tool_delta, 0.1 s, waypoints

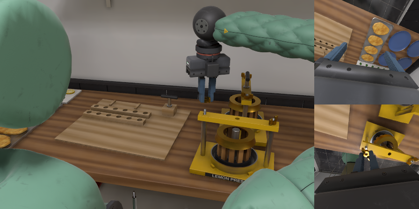R 133 360 792, 0 100 0, 98 0 17, 16. L -492 266 936, 0 100 0, -99 0 15, 110. Camera 582, -1 43 90, 100 2 0

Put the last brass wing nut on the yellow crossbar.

R500501504500500500484 L500500500500500500500
